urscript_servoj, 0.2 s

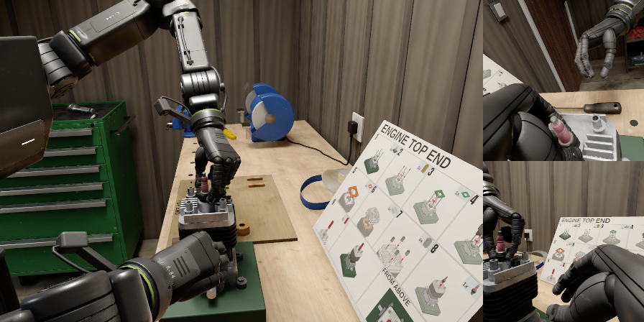R joints 36 55 -48 106 119 -35 -15, 481 -100 175, -18 76 -62, 79 49 36, 11, tips 13 27 105, 18 51 105, 3 51 105, -10 52 102, -23 53 92. L joints 126 34 -141 118 101 -10 37, 459 42 198, -20 -28 -94, -77 63 -2, 8, tips 12 -24 105, 13 -52 105, 6 -37 53, -8 -34 48, -18 -34 44. Torso joints 811. Base. Camera 624 -479 462, -18 92 -35, 98 18 -4
servoj([0.6262, 0.9620, -0.8306, 1.8552, 2.0758, -0.6111, -0.2633]) # right
rq_move(221) # right
set_thumb([0.013, 0.027, 0.105]) # right
set_index([0.018, 0.051, 0.105]) # right
set_middle([0.003, 0.051, 0.105]) # right
set_ring([-0.010, 0.052, 0.102]) # right
set_little([-0.023, 0.053, 0.092]) # right
servoj([2.1956, 0.5922, -2.4619, 2.0561, 1.7589, -0.1768, 0.6538]) # left
rq_move(229) # left
set_thumb([0.012, -0.024, 0.105]) # left
set_index([0.013, -0.052, 0.105]) # left
set_middle([0.006, -0.037, 0.053]) # left
set_ring([-0.008, -0.034, 0.048]) # left
set_little([-0.018, -0.034, 0.044]) # left
set_torso([0.811])
set_base([0.000, 0.000, 0.0000])

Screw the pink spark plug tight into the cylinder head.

servoj([0.6268, 0.9615, -0.8298, 1.8531, 2.0773, -0.6130, -0.2646]) # right
set_index([0.018, 0.051, 0.106]) # right
set_ring([-0.010, 0.051, 0.102]) # right
set_little([-0.023, 0.054, 0.092]) # right
servoj([1.9441, 0.7305, -2.1453, 1.9496, 2.0227, -0.4620, 0.1168]) # left
rq_move(255) # left
set_thumb([0.014, -0.041, 0.099]) # left
set_index([0.016, -0.036, 0.099]) # left
set_middle([0.006, -0.038, 0.053]) # left
set_ring([-0.008, -0.034, 0.047]) # left
set_little([-0.018, -0.034, 0.043]) # left
set_base([0.000, 0.000, -0.0005])
